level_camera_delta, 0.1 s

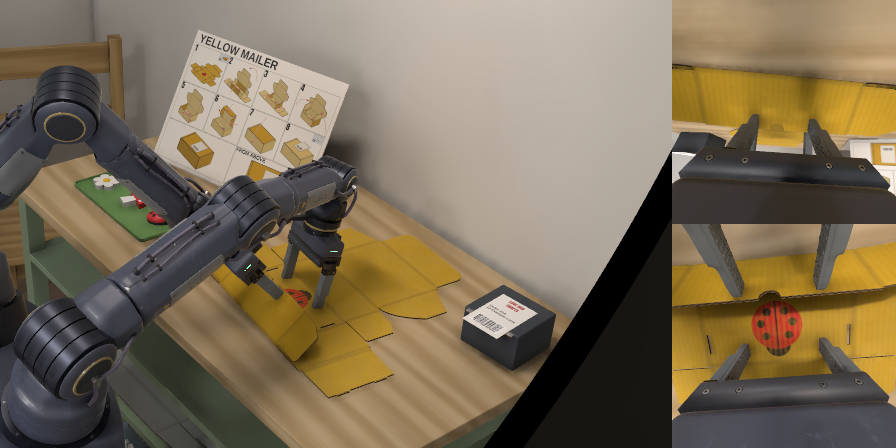R 13 1144 1676, -20 97 -13, -54 0 84, 99. L -57 1107 1633, 54 77 34, -54 0 84, 70. Base. Camera 1161, 3 51 86, 100 -7 0

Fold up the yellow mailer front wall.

R496517496498499502501 L491495494499499501501 B500500500
